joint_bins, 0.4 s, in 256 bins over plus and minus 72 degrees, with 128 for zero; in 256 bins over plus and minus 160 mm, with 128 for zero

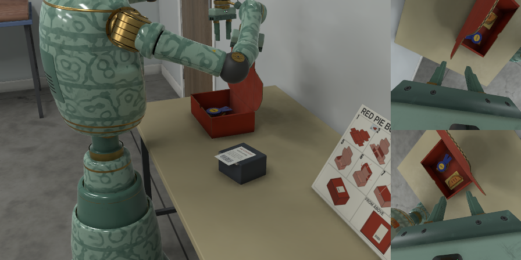R joints 67 37 -52 100 119 -114 37, 495 -141 1076, 7 37 -93, 82 -55 -16, 48. L joints 96 23 -90 53 133 -109 -18, 603 189 1078, -4 -13 -99, -99 -11 6, 45. Torso joints 391. Base. Camera -444 -1625 1638, 40 81 -43, 89 -46 -2

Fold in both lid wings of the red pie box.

116 129 148 103 127 130 64 101 120 122 134 117 122 131 98 104 128 128 128 128
